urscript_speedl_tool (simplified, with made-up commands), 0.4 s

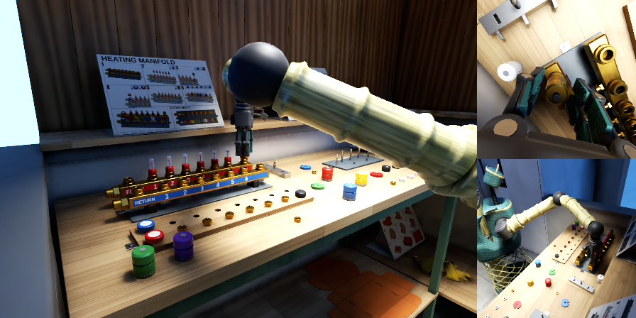R 22 222 1021, 0 100 0, -21 0 -98, 49. Base. Camera 1218, 0 25 97, 100 0 0

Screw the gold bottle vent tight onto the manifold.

speedl(in_tool([0.000, 0.001, 0.002, 0.00, 0.01, -2.00]), a=5)
rq_move(143)
set_base([0.000, 0.000, 0.000])
